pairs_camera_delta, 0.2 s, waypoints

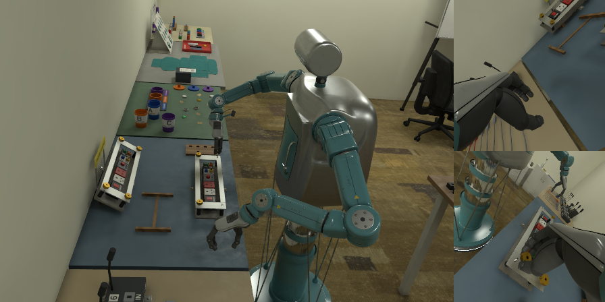R -46 -5 1896, -9 86 49, 5 50 -86, 18, tips 15 28 125, 24 60 125, 6 62 125. L -7 302 1306, -9 87 49, 99 5 11, 46, tips 15 -16 124, 21 -77 126, 4 -78 125. Base. Camera 1023, 9 -87 -49

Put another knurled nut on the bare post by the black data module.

R: position x=+3 y=+10 z=+4 rotation rx=+0.0 ry=-0.1 rz=-0.4 grip=-15 thumb thumb_x=+1 thumb_y=+10 thumb_z=-2 index index_x=-1 index_y=-5 index_z=-2 middle middle_x=+0 middle_y=-4 middle_z=-2 | L: position x=+0 y=+0 z=+0 grip=+1 thumb thumb_x=+0 thumb_y=+0 thumb_z=+0 index index_x=+0 index_y=+0 index_z=+0 middle middle_x=+0 middle_y=+0 middle_z=+0 | base forward=+0 left=+0 turn_left=+0.0
